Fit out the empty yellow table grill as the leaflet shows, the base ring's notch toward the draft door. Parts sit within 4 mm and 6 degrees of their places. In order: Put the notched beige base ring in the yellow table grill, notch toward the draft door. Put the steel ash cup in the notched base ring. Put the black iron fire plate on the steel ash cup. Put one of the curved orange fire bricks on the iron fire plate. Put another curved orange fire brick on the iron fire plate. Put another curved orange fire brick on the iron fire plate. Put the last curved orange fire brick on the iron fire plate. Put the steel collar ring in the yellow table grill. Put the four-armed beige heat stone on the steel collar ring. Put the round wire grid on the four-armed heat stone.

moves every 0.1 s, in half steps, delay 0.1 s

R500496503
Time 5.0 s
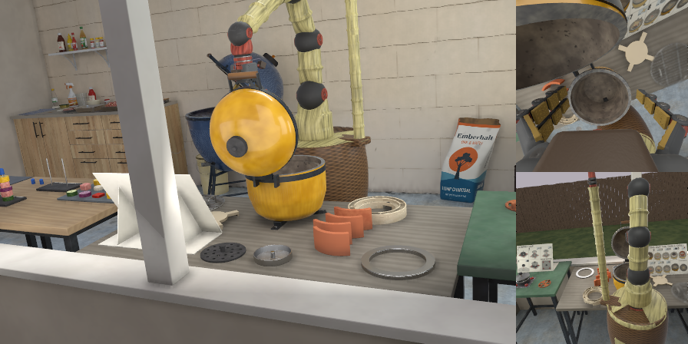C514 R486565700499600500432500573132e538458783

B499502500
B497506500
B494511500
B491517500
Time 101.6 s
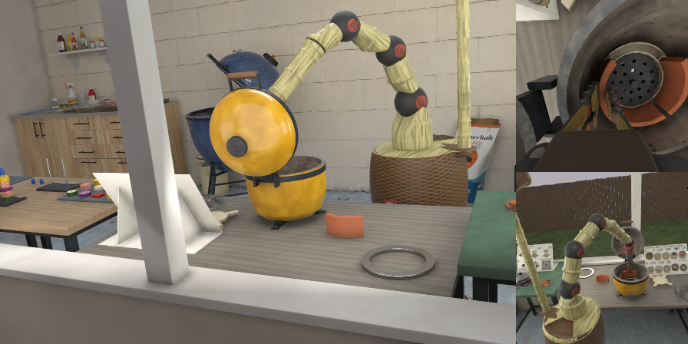C514 R503629699500600500541500591013e580499737

hold
hold
hold
R504494501
R506494500
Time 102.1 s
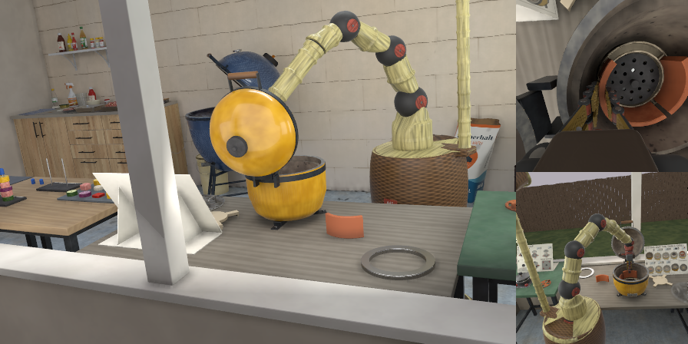C514 R503629699500600500542500591013e580499737

hold
hold
hold
R501498499
R501502499
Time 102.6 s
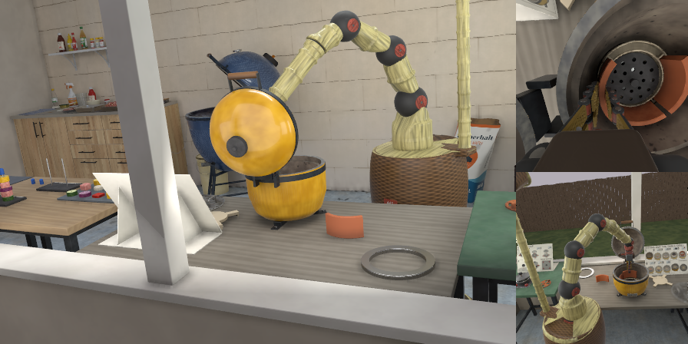C514 R503629699500600500542500591013e581499737

R501506499
R503506500
R503504500
R501504501
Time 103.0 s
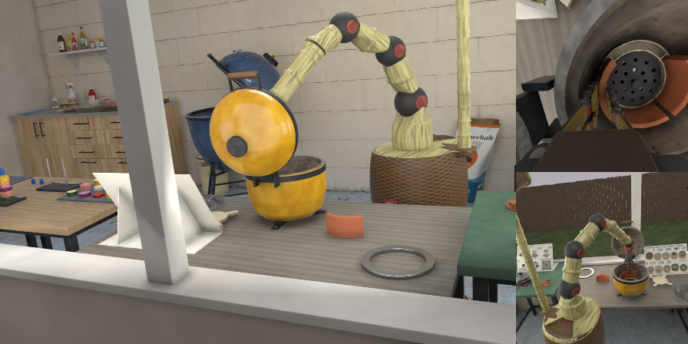C514 R503631699500600500542500591013e580500736

R500506500
R500506500
R501506499
R503506500
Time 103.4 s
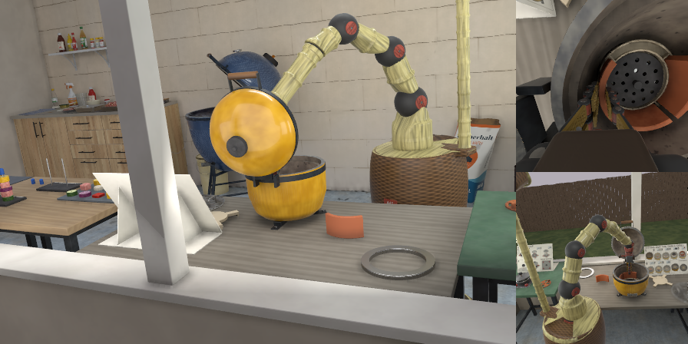C514 R503634699500600500542500591013e579501735

R503504500
R501494501
hold
hold
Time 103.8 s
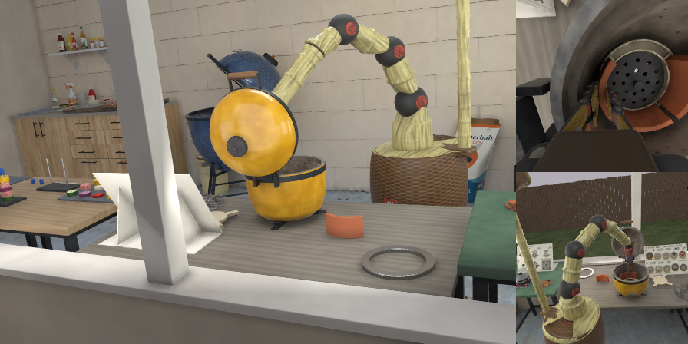C514 R503634699500600500542500591013e579501735

R503496500
hold
hold
R501496501500500500511
hold
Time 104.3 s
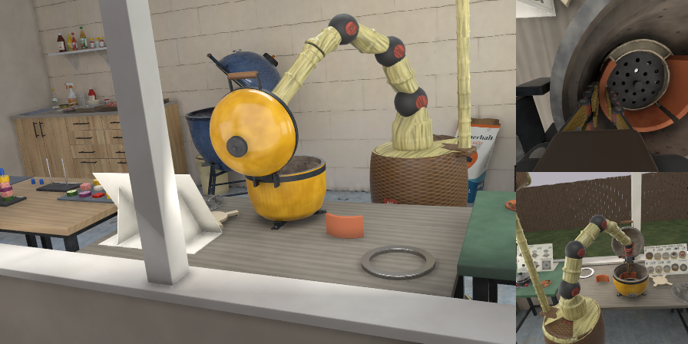C514 R503634699500600500542500591013e579501735

hold
hold
hold
hold
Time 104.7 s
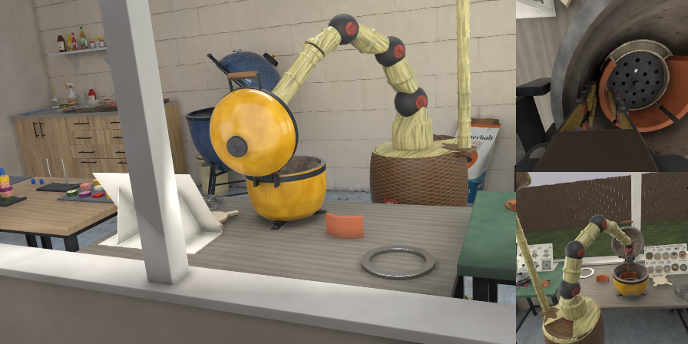C514 R503634699500600500542500591024e579501735

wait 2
R503482500
R503462500
R503436500
R507422499
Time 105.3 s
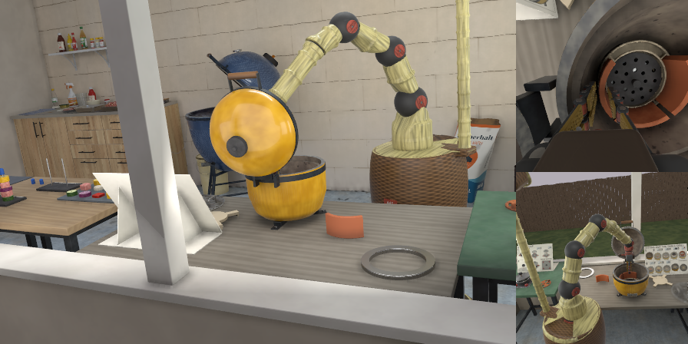C514 R503627699500600500542500591024e581498737

R513418493
R524424487
R541432476500502497500
R558440462499504499524
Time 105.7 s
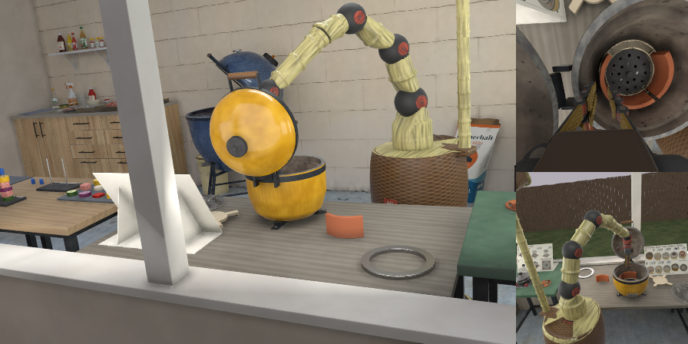C514 R507612696500600500543500590024e589491738

R574454446499504499500
R583466436499504499500
R589486431499506499500
R588502429
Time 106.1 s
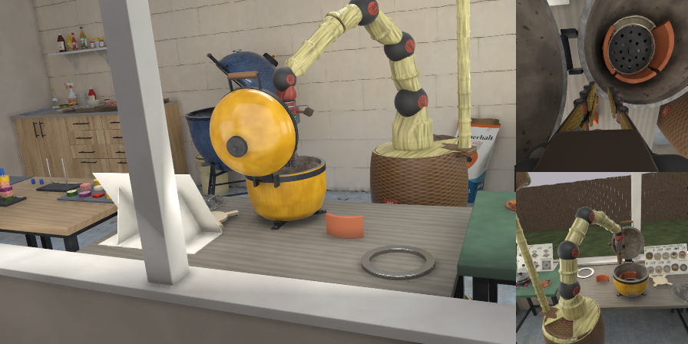C514 R521605685500600499545501589025e597487737

R586518431497504500500
R585528432
R581538434500502500500
R574546432
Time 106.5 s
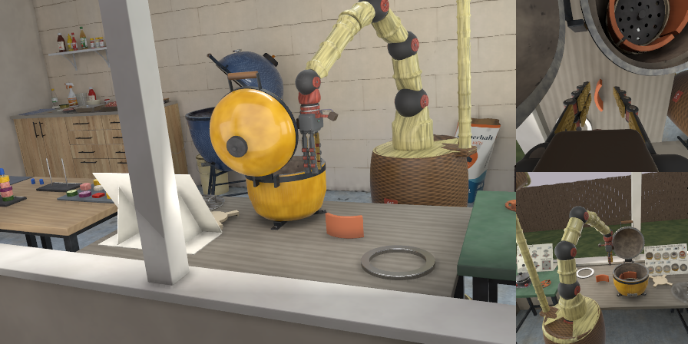C514 R541611668499600499547502588048e606486731

R565558432
R557566438500500497500
R541574456
R525576475
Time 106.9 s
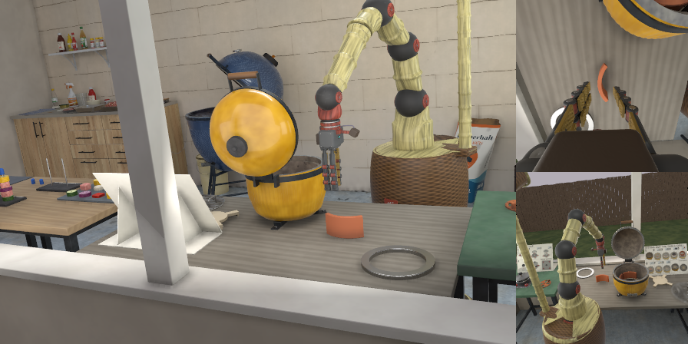C514 R552623656500600500548500588048e607490722

R513564490499500499500
R504544499
R500520503
R500504503
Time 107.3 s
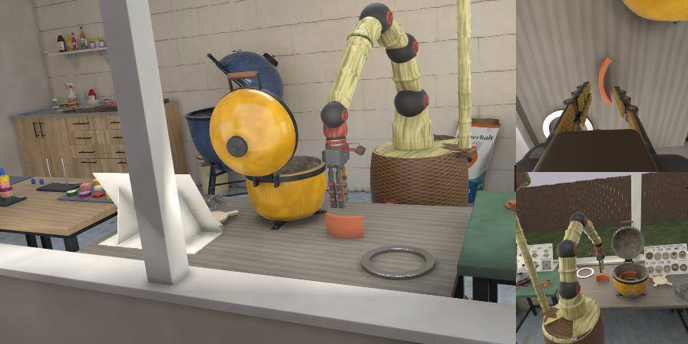C514 R555635654501600501548499588048e603496715

R500496503499500501500
hold
hold
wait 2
R497496503
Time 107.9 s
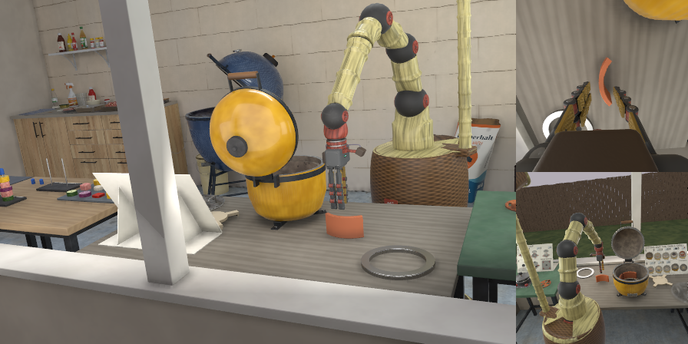C514 R554635654500600500548500588048e604496715

hold
hold
R500498503
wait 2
R501512501
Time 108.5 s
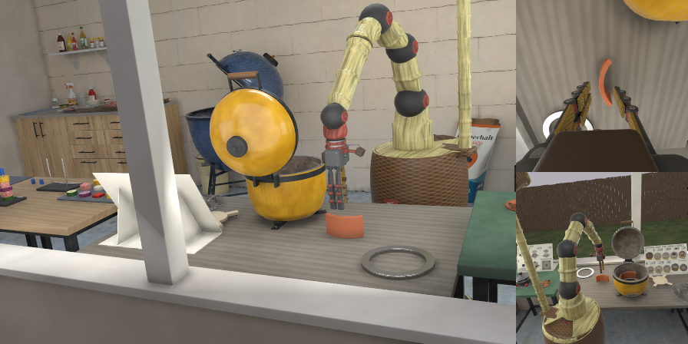C514 R554636654500600500548500588048e603496715

R500530500
R500548500
R499552501
R501550504
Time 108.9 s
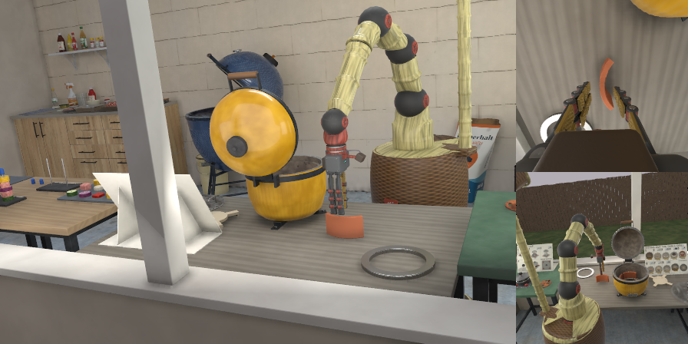C514 R554643653500600500548500588048e600501712

R501538504
R503520503
hold
hold
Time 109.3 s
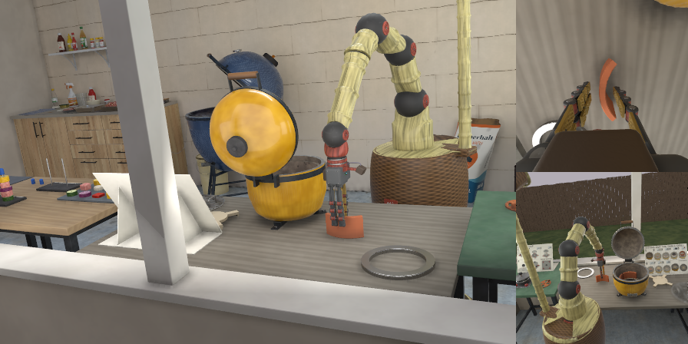C514 R554650653500600500548500588048e599504710

R500496503500500500460
R500496503500500500460
R499496501500500500460
R500496503
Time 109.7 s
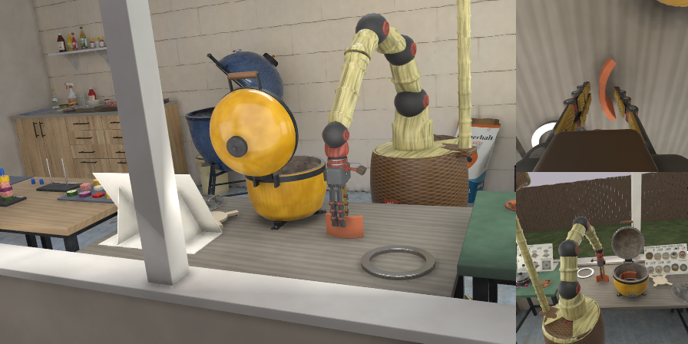C514 R554650653500600500548500588048e599504710

R500498503500500500460
R500498503500500500460
hold
R500496503
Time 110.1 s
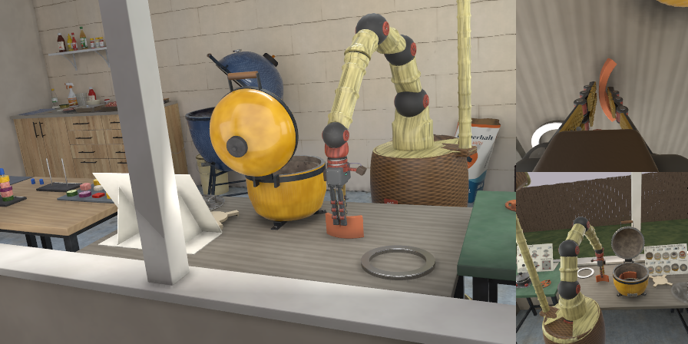C514 R554650653500600501548500588019e599504709

hold
hold
hold
hold
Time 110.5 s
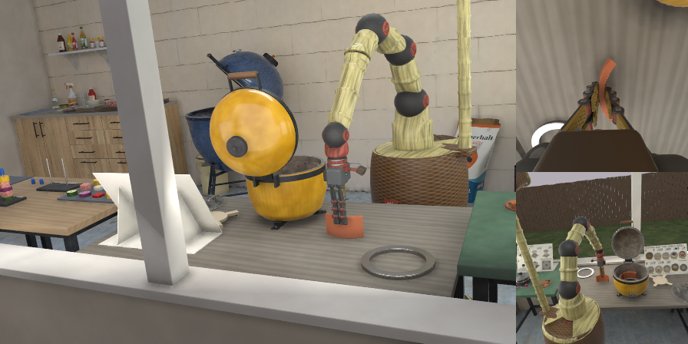C514 R554650653500600500548500588013e599504709

hold
hold
R500480503
R500460503
R499432504500504500500
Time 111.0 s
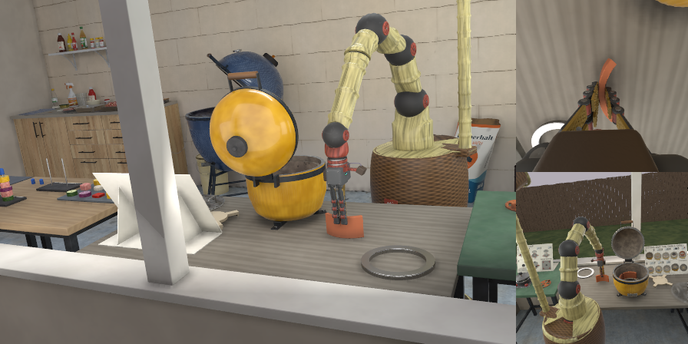C514 R554650653500600501548499588013e599504710

R497412506500508500500
R492396511500514500500
R486388517500522500500
R480386523500530500500
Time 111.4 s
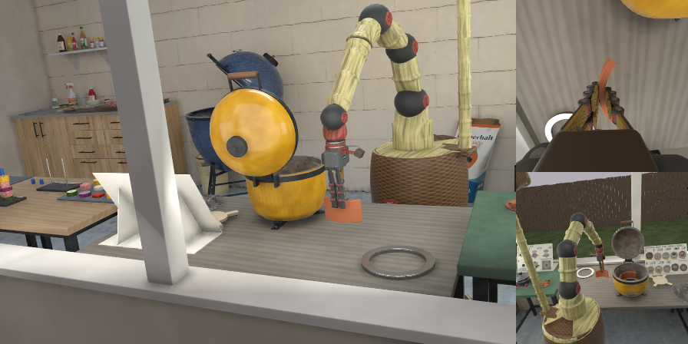C514 R553631655500600500554500584013e605493719

R476388530501536499500
R470394535501538499500
R467400538501538499500
R463410545501540499500
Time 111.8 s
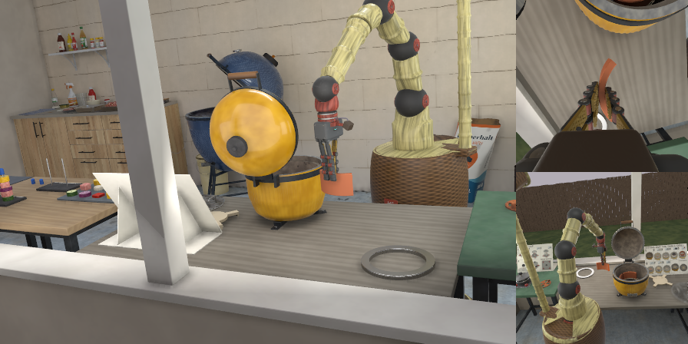C514 R548609661500600500573500568013e609485729

R459422552503540500500
R449434562501540501500
R443448571501538501500
R438462579500538500500
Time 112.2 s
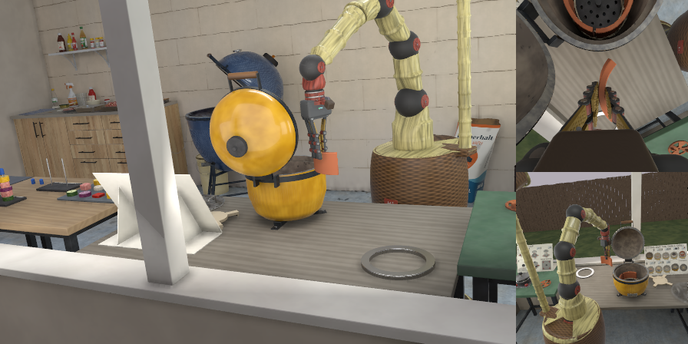C514 R539594672500600500589500545013e609481736

R432476585500538500500
R428490589501538501500
R429498591501536501500
R429508591501536501500
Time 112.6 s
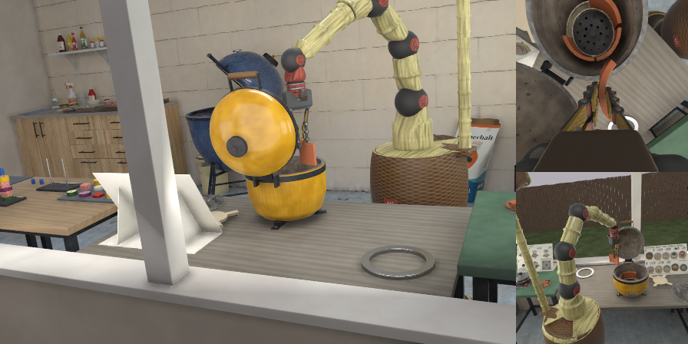C514 R525591689501600500598499519013e605481742

R431514589501536501500
R431520589501536501500
R431526586501536501500
R432534585501538501500
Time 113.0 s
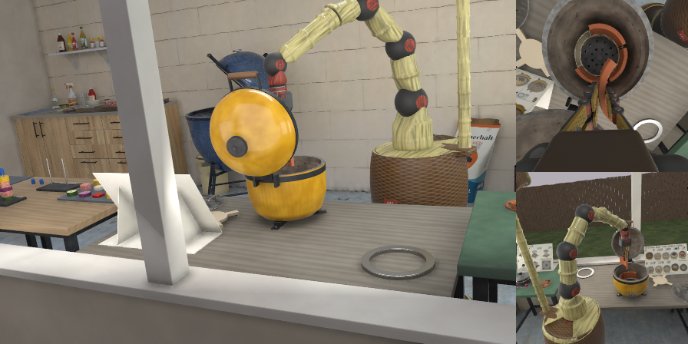C514 R510595707501600500600499493013e596484747

R436542581503538503500
R442552575503536503500
R449562568500532503500
R465568550500524503500
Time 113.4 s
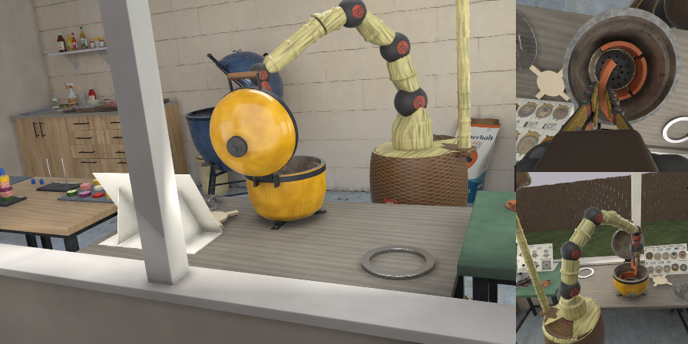C514 R496605724501600500594500467013e585490751

R480570528501514501500
R493572510501506501500
R500574503
R503562500
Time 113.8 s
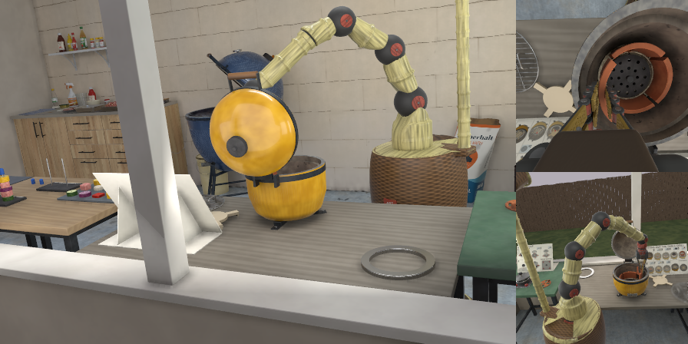C514 R492621729500600500591500458013e578497751

R504542499
R504520499
hold
R503494500
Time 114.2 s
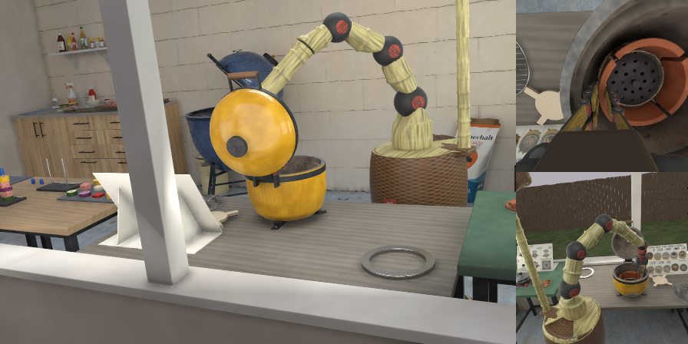C514 R492629729500600500591500458013e575499750

hold
hold
hold
R504494499
R506494497
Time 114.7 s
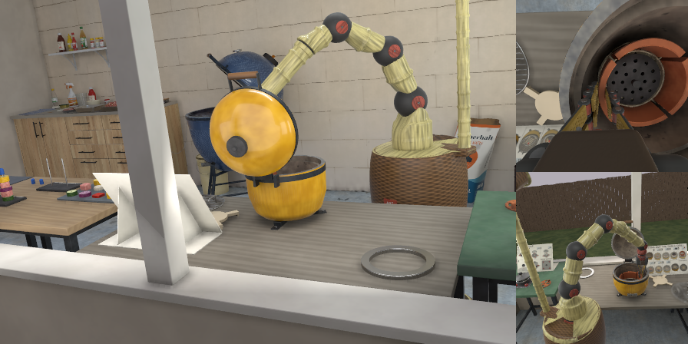C514 R492629729500600500591500458013e575499750

hold
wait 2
R503496500
R503500500500502500500
R501504501499502501500
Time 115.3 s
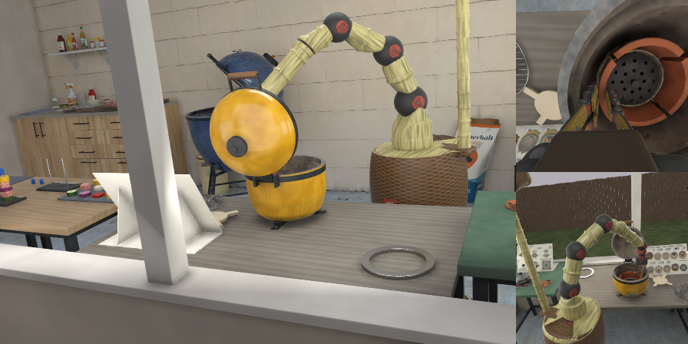C514 R492629729500600500591500458013e575499750

R503506503
R503504503
R503504500
R501506499
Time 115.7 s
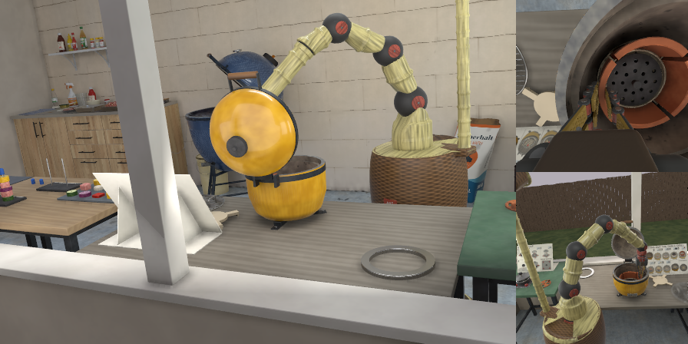C514 R492631729500600500591500458013e575500750

R501506499
R500506500
R503504500
R503504500
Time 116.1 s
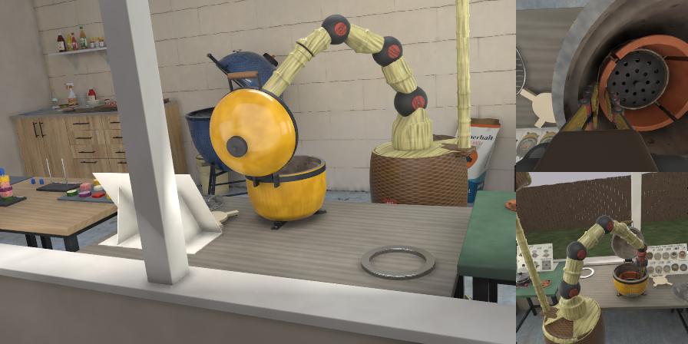C514 R492634729500600500591500458013e574501750

R503502500
R503496500
hold
hold
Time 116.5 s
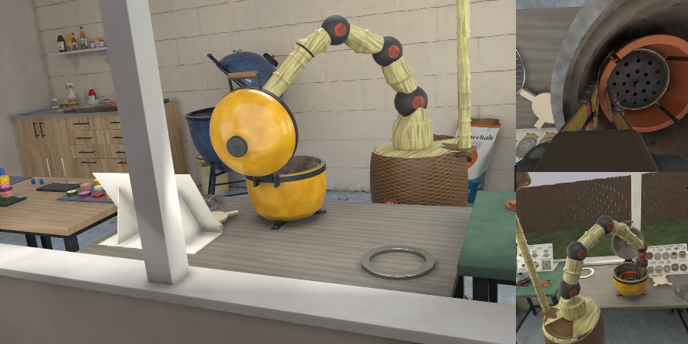C514 R492634729500600500591500458013e574501750

hold
hold
hold
R503496500500500500511
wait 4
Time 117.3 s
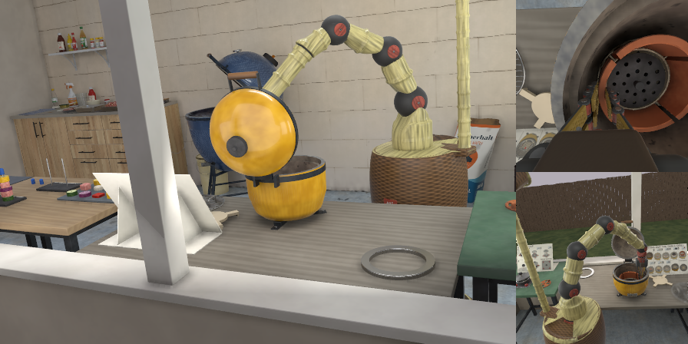C514 R492634729500600500591500458016e574501750

hold
hold
hold
R503482500
R503464500
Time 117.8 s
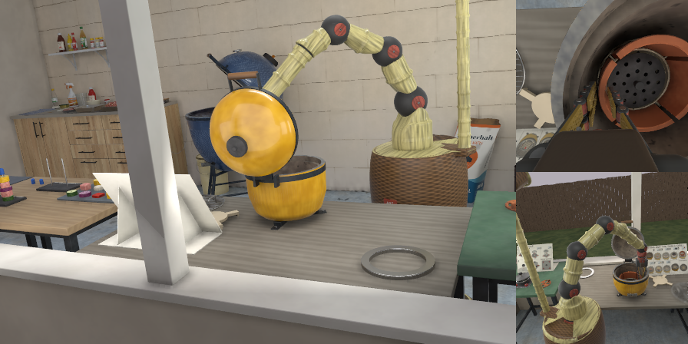C514 R492634729500600500591500458024e574501750

R504442499
R507430496
R516428484500498500500
R528434472500496500500
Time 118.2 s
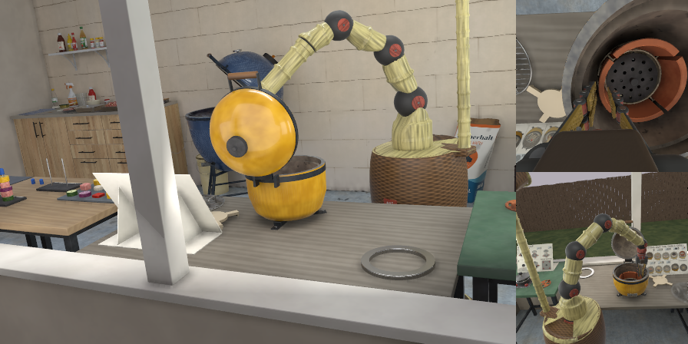C514 R492624729499600500591500458024e578497751

R548444452500492500500
R566448434503490500500
R576456424503488500500
R579464421500488500500
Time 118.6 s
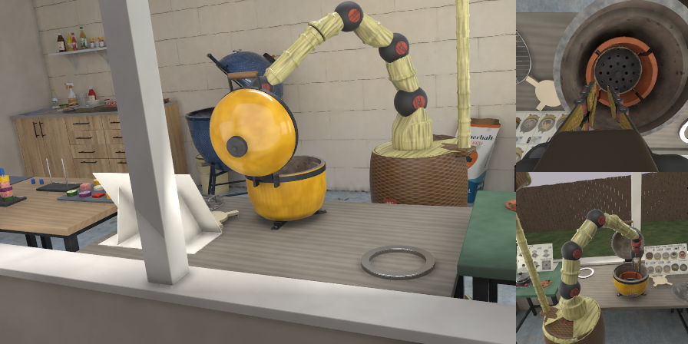C514 R503611717499600501593502463024e591488747

R581474422500486500500
R581480419500486500532
R581484417500488497500
R581488417500488497500
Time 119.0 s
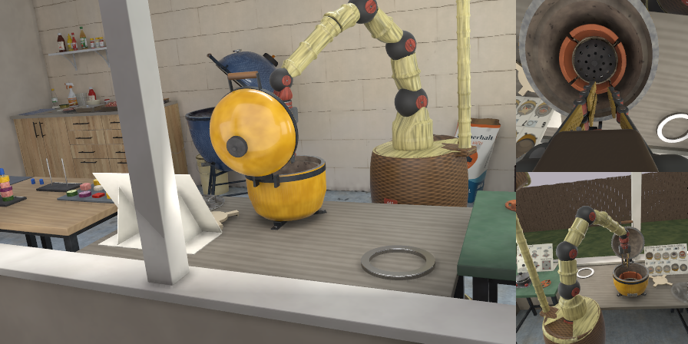C514 R519606701497600501596503472024e602484742

R579492418499486499500
R582498418499486499500
R581502417499488499500
R579508418499488499500
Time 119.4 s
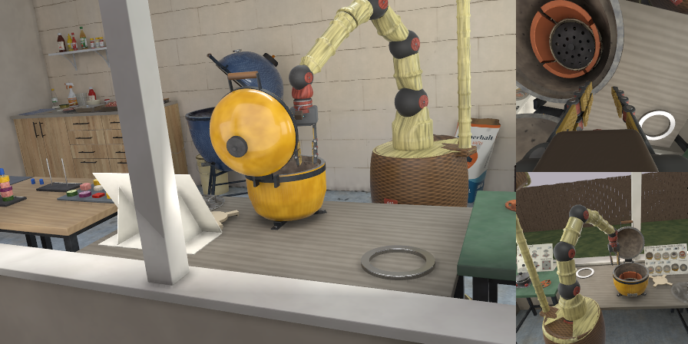C514 R536605683498600502598503481049e609482737

R576514418499486499500
R576518418500486497500
R576520418500488497500
R576522418497488497500
